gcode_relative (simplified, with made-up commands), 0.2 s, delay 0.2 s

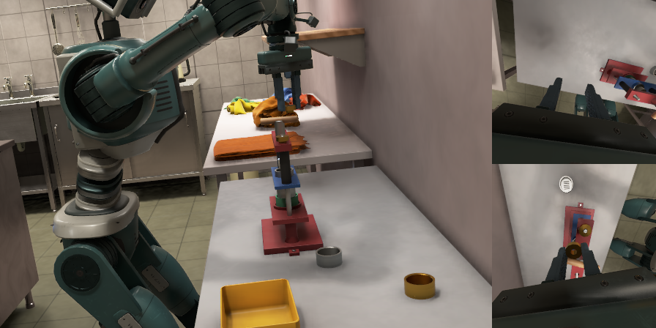R 406 -55 326, 0 0 -100, -95 -33 0, 26. L 435 292 367, 0 0 -100, 0 -100 0, 42. Base. Camera 320 -1334 496, -2 97 -22, 99 -1 -11

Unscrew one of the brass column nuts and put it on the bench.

T1 G91 G1 X7.0 Y-42.3 Z-16.5 A0.3 B0.0 C9.1 S0.3
